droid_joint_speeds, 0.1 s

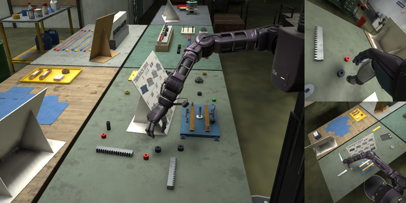R joints 88 13 -117 68 72 -33 42, 618 24 89, 0 0 -100, 87 50 0, 40, tips 12 13 104, 20 66 105, 6 66 105, -8 34 56, -18 33 50. Torso joints 770. Base. Camera 743 985 739, -10 -88 -46, -99 12 -2

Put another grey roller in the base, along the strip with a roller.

[-0.22, -0.08, 0.01, -0.22, -0.12, 0.11, -0.01, 0.50, 0.000, 0.000, 0.000, 0.000, 0.000, 0.000, 0.000, 0.000, 0.000, 0.000, 0.000, 0.000, 0.000, 0.000, 0.000, 0.001, 0.000, 0.000, 0.00]
